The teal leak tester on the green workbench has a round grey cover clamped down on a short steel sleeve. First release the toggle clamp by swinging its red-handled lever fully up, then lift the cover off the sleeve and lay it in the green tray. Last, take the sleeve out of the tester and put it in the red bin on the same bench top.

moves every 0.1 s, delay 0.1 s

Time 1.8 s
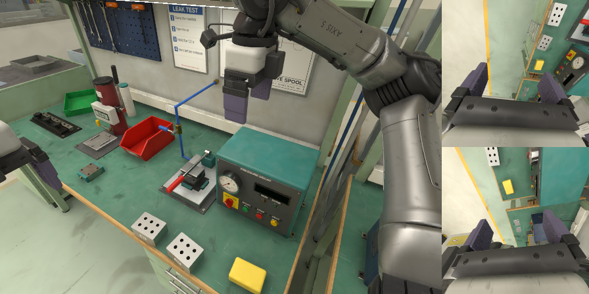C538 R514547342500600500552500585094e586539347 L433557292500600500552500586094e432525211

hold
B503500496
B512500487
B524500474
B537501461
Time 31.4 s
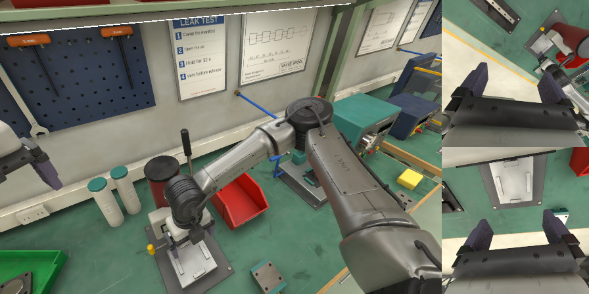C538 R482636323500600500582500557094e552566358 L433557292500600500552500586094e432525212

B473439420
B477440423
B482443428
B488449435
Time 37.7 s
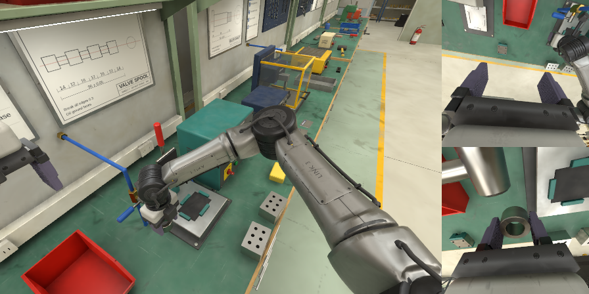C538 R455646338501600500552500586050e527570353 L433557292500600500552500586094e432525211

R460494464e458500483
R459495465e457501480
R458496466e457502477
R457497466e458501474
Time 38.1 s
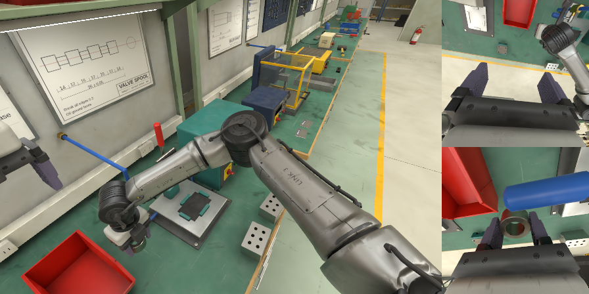C538 R438644323501600500552500585050e508571344 L433557292500600500552500586094e432525211

R457500467
R457503470
R460506475
R465507480
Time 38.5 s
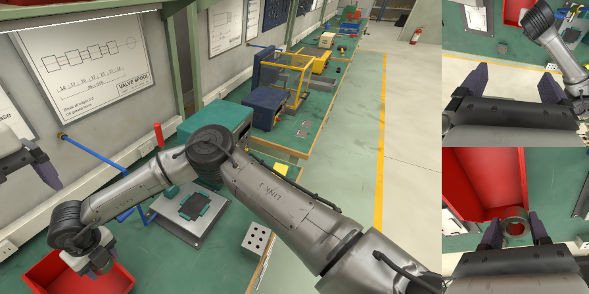C538 R420645309501600499552500586050e491574331 L433557292500600500552500586094e432525211

R480505489
R493501497
hold
hold
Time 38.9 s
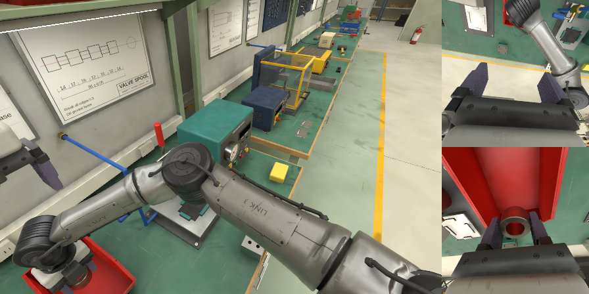C538 R412647305501600500552500586050e487576327 L433557292500600500552500586094e431525211

hold
hold
R501519499
R501538498500500501500
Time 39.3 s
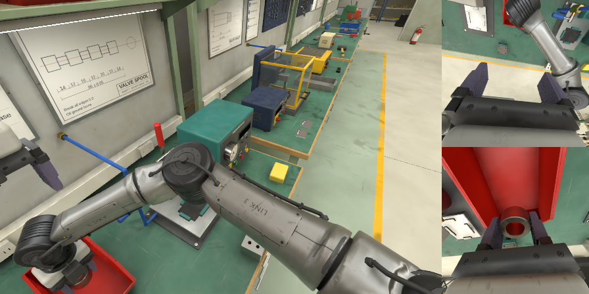C538 R412647305500600500552500586050e487577326 L433557292500600500552500586094e431525211

R502551497
R501551498
R500543500
R499532500
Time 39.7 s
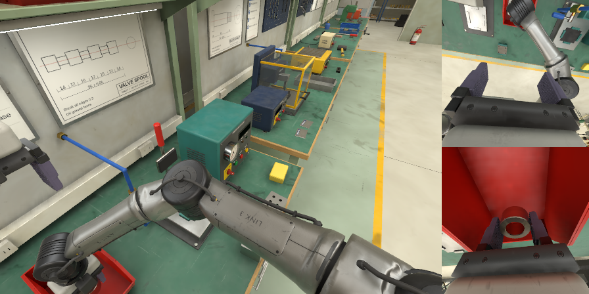C538 R413668304500600499552500586050e485590323 L433557292500600500552500586094e432525211

R499520500
R500513501
R500506501
hold
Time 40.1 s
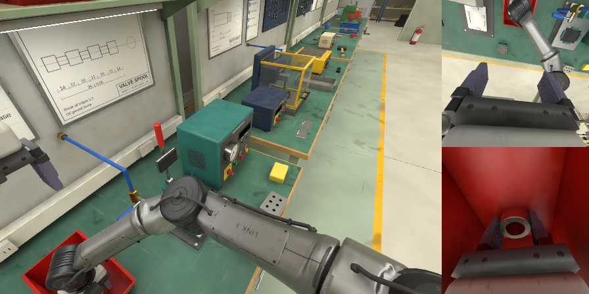C538 R413676304500600500552500586050e485594320 L433557292500600500552500586094e432525211

hold
R500501500500500500516
hold
hold
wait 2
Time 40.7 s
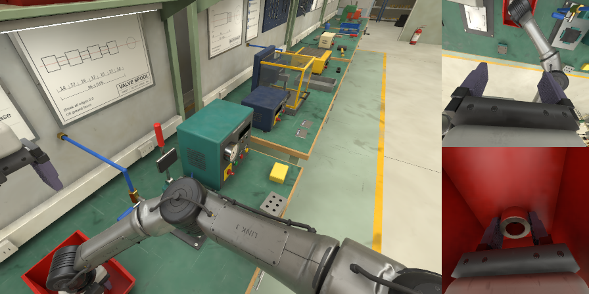C538 R413676304500600500552500586055e485595320 L433557292500600500552500586094e432525211

hold
R500500500
hold
R500491500
R500474500
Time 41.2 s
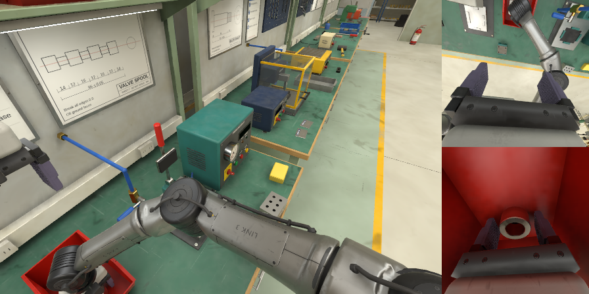C538 R413676304500600500552500586066e485594321 L433557292500600500552500586094e432525211

R500458501
R500450501e503465512
R501447499500500500528
R501446499
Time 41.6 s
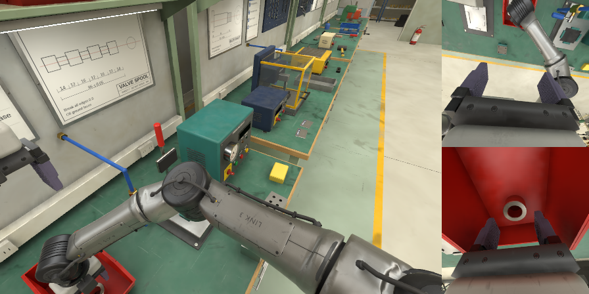C538 R413658304499600500552500586066e487580326 L433557292500600500552500586094e432525211

R507448496
R514450491
R520456488
R522462487
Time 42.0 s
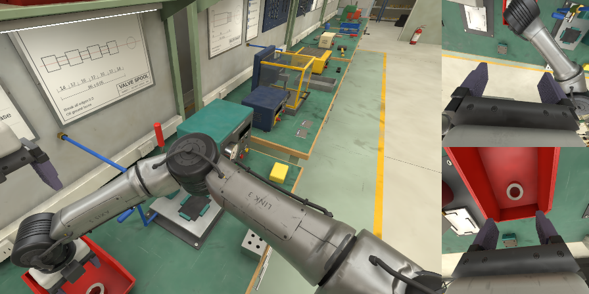C538 R417637302499600500552500586079e491567331 L433557292500600500552500586094e432525211

R517474490
R508488495
R502498499500500499500
hold
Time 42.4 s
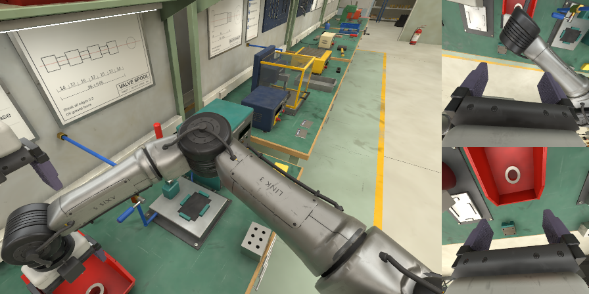C538 R423628299499600500552500586094e494563333 L433557292500600500552500586094e432525211

hold
hold
hold
hold
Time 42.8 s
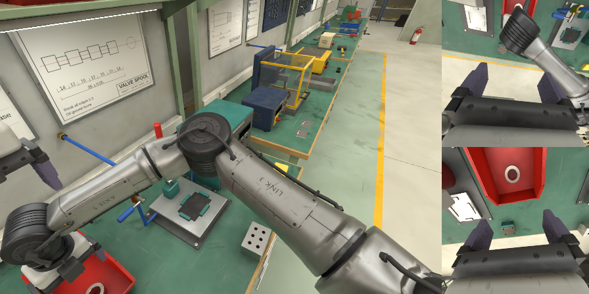C538 R423628299500600500552500586094e494563333 L433557292500600500552500586094e432525211

hold
hold
hold
hold
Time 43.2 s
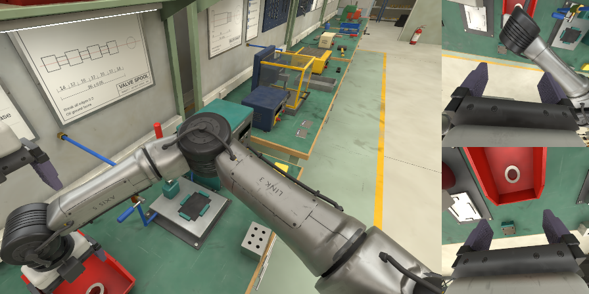C538 R423628299500600500552500586094e494563333 L433557292500600500552500586094e432525211

done
